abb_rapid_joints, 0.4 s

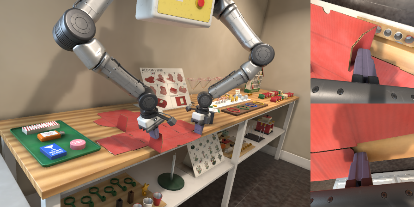R joints -47 27 -39 98 -14 -47 37, -77 -186 872, -1 4 -100, 29 -96 -4, 0. L joints -42 38 -70 98 -47 -35 120, -172 128 927, 11 -36 -93, -27 89 -38, 0. Torso joints 758. Base. Camera -892 542 1281, 84 -47 -26, -46 -88 11
T_ROB_R: MoveAbsJ [-46.8,26.5,-38.8,98.5,-14.4,-47.3,37.4], vmax, fine, tool0;
T_ROB_R: g_MoveTo 0.0;
T_ROB_L: MoveAbsJ [-41.6,37.8,-69.5,98.2,-47.5,-35.1,119.7], vmax, fine, tool0;
T_ROB_L: g_MoveTo 0.0;
Set_torso [758.3];
Set_base [0.0,0.0,0.0];

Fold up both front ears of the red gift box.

T_ROB_R: MoveAbsJ [-46.7,26.6,-38.9,98.4,-14.2,-47.2,37.3], vmax, fine, tool0;
T_ROB_L: MoveAbsJ [-36.2,25.4,-72.0,93.7,-32.0,-58.0,104.9], vmax, fine, tool0;
